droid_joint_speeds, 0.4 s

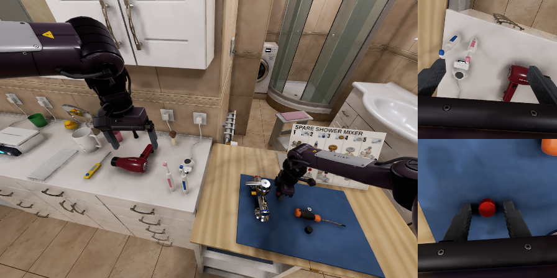R joints 81 44 -118 69 -56 5 42, 527 -348 27, 0 0 -100, -97 24 0, 43. L joints 144 35 -133 101 -76 39 144, 486 225 401, 0 0 -100, 0 100 0, 110. Torso joints 832. Base. Camera 141 -1 731, 75 0 -66, 0 -100 0

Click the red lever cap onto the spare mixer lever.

[-0.01, -0.01, 0.00, -0.01, 0.01, 0.00, 0.00, 0.61, 0.00, 0.00, 0.00, 0.00, 0.00, 0.00, 0.00, 0.00, 0.000, 0.000, 0.000, 0.000]
